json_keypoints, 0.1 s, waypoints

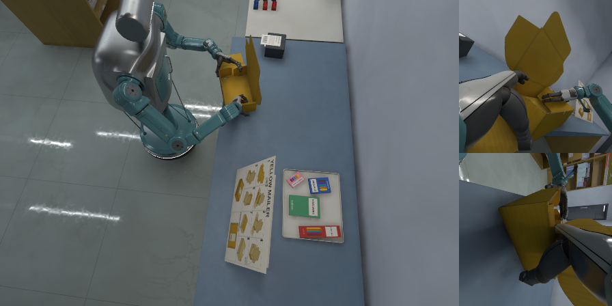R 613 -90 814, 59 19 -79, -31 95 0, 62, tips 15 8 124, 21 85 126, 4 86 125. L 472 101 850, 7 -99 -11, -98 -5 -18, 96, tips -24 3 111, 21 -130 107, 3 -132 107. Base. Camera 646 -769 1920, -7 35 -93, 99 13 -3
{"right": {"points": [542.1, -113.1, 908.7, 625.2, -129.5, 814.2, 599.8, -51.2, 814.1], "thumb": [15.2, 8.3, 124.4], "index": [21.0, 85.2, 126.0], "middle": [4.2, 85.9, 125.0]}, "left": {"points": [464.0, 220.3, 863.3, 415.1, 98.7, 839.2, 529.1, 104.0, 860.0], "thumb": [-23.6, 3.0, 110.7], "index": [21.1, -130.2, 106.7], "middle": [3.4, -131.9, 107.0]}, "base": [0.0, 0.0, 0.000]}

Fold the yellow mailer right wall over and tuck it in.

{"right": {"points": [545.2, -115.8, 907.0, 626.5, -128.3, 811.7, 603.1, -55.8, 812.7], "thumb": [15.2, 13.3, 124.4], "index": [21.0, 87.2, 125.0], "middle": [4.2, 80.9, 125.0]}, "left": {"points": [465.7, 219.7, 849.8, 416.1, 97.2, 832.3, 531.2, 103.7, 845.1], "thumb": [-25.4, -2.6, 110.7], "index": [21.8, -130.9, 106.1], "middle": [-12.0, -125.6, 108.9]}, "base": [0.0, 0.4, 0.001]}
